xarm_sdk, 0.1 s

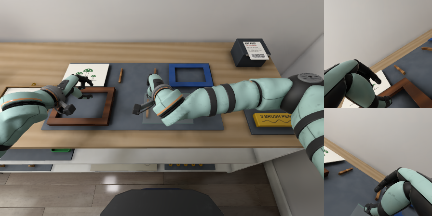R 519 49 835, 33 33 -88, 94 1 35, 17, tips 13 19 105, 13 60 106, 5 36 62. L 516 258 835, 33 -32 -89, -94 -2 -34, 18, tips 13 -18 104, 13 -61 105, 6 -36 62. Base. Head 0 46. Camera 193 2 1255, 51 0 -86, 0 -100 0
right.set_servo_cartesian([519.3, 49.5, 835.4, 158.3, -17.8, 97.8])
right.set_gripper_position(180)
right.move_thumb(12.9, 18.6, 104.7)
right.move_index(12.9, 60.1, 105.5)
right.move_middle(5.4, 36.4, 62.2)
left.set_servo_cartesian([516.0, 258.3, 834.6, -158.8, -17.6, -95.6])
left.set_gripper_position(193)
left.move_thumb(13.2, -17.7, 104.2)
left.move_index(12.7, -60.7, 105.1)
left.move_middle(5.6, -36.4, 61.8)
base.move(0.0, 0.0, 0.0)
head.move(0.0, 45.7)

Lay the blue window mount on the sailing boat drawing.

right.set_servo_cartesian([535.1, -1.6, 835.3, 161.3, -15.6, 96.0])
right.move_thumb(12.7, 18.5, 104.7)
right.move_index(12.7, 59.8, 105.5)
right.move_middle(5.3, 36.6, 62.9)
left.set_servo_cartesian([532.8, 209.5, 835.4, -161.2, -15.3, -94.4])
left.set_gripper_position(188)
left.move_thumb(13.1, -17.9, 104.1)
left.move_index(12.7, -59.9, 105.1)
left.move_middle(4.6, -36.4, 61.8)
